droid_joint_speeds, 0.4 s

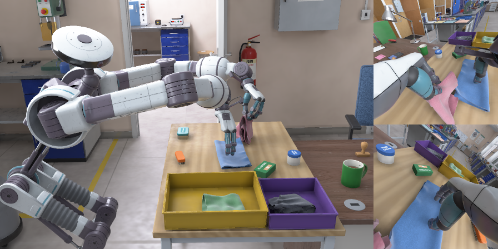R joints 142 8 -114 85 93 -106 157, 766 20 41, 1 -2 -100, 7 -100 2, 64, tips 21 16 153, 29 100 155, 6 100 154. L joints 128 46 -90 73 123 -61 -15, 883 198 118, -25 -31 -92, -74 67 -3, 0, tips 24 -38 153, 31 -58 154, 6 -55 151. Torso joints 276. Base. Camera 621 -1490 757, -3 93 -37, 100 2 -3

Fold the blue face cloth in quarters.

[-0.02, 0.00, 0.00, 0.00, -0.01, 0.01, 0.01, 0.46, 0.000, 0.000, 0.000, 0.000, 0.000, 0.000, 0.000, 0.000, 0.000, -0.01, -0.01, 0.00, -0.01, 0.00, 0.00, -0.01, 1.00, 0.000, 0.000, 0.000, 0.000, 0.000, 0.000, 0.000, 0.000, 0.000, 0.000, 0.000, 0.000, 0.000]
